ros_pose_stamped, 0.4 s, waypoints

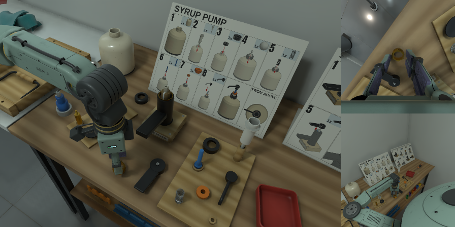R 582 -135 46, 0 0 -100, 65 76 0, 38. Camera 384 -428 589, 56 39 -73, 62 -78 5
pose: {position: {x: 0.5817, y: -0.1353, z: 0.0455}, orientation: {x: 0.349, y: 0.937, z: 0.000, w: 0.002}}
gripper: {position: 0.0385}

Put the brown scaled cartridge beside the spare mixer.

pose: {position: {x: 0.5979, y: -0.1345, z: 0.1390}, orientation: {x: 0.433, y: 0.901, z: 0.005, w: 0.008}}
